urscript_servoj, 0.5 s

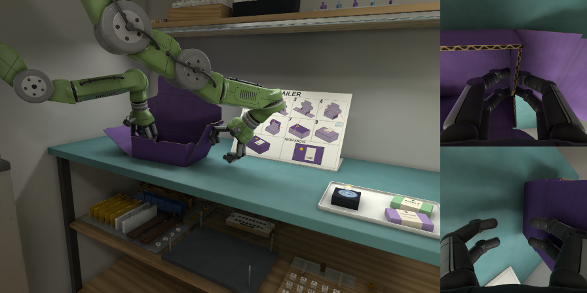R joints 27 24 27 29 83 -130 -74, 527 -263 56, -7 67 -74, -8 73 67, 47, tips 18 -32 131, 18 32 130, -18 32 130, -18 -32 131. L joints -25 -13 43 69 24 -108 -28, 493 57 41, 24 9 -97, -7 99 7, 0, tips 18 3 143, 18 -11 146, -18 -6 143, -18 7 144. Torso joints 833. Base. Camera -308 -733 320, 84 47 -25, 50 -87 3
servoj([0.4665, 0.4235, 0.4760, 0.5047, 1.4484, -2.2762, -1.2981]) # right
rq_move(159) # right
set_thumb([0.018, -0.032, 0.131]) # right
set_index([0.018, 0.032, 0.130]) # right
set_middle([-0.018, 0.032, 0.130]) # right
set_ring([-0.018, -0.032, 0.131]) # right
servoj([-0.4333, -0.2281, 0.7585, 1.2118, 0.4187, -1.8838, -0.4876]) # left
rq_move(255) # left
set_thumb([0.018, 0.003, 0.143]) # left
set_index([0.018, -0.011, 0.146]) # left
set_middle([-0.018, -0.006, 0.143]) # left
set_ring([-0.018, 0.007, 0.144]) # left
set_torso([0.833])
set_base([0.000, 0.000, 0.0000])

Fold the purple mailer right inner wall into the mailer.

servoj([0.4570, 0.4823, 0.4124, 0.3868, 1.6111, -2.2805, -1.3205]) # right
set_ring([-0.018, -0.032, 0.130]) # right
servoj([-0.4343, -0.2269, 0.7527, 1.2100, 0.4121, -1.8743, -0.4900]) # left
set_thumb([0.018, -0.010, 0.136]) # left
set_index([0.018, 0.001, 0.141]) # left
set_middle([-0.018, 0.009, 0.135]) # left
set_ring([-0.018, -0.009, 0.135]) # left
set_base([0.000, 0.000, 0.0001])
